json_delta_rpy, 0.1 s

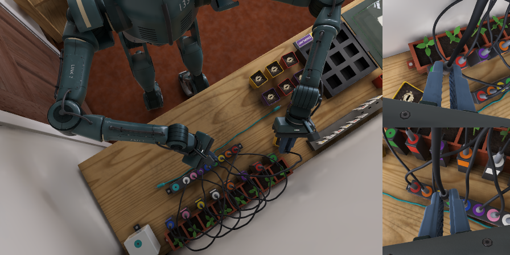R 577 4 171, 47 43 -77, 68 -73 0, 10. L 623 239 209, 61 -23 -76, -34 -94 1, 11. Base. Camera 563 -92 1040, -13 7 -99, 34 94 2

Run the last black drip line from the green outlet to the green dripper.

{"right": {"position": {"x": 1.6, "y": 3.3, "z": -18.4}, "rotation": {"roll": -0.1, "pitch": -0.1, "yaw": -1.3}, "grip": 0.00}, "left": {"position": {"x": 3.2, "y": -0.1, "z": -18.4}, "rotation": {"roll": -0.1, "pitch": 0.1, "yaw": 1.7}, "grip": 0.00}}
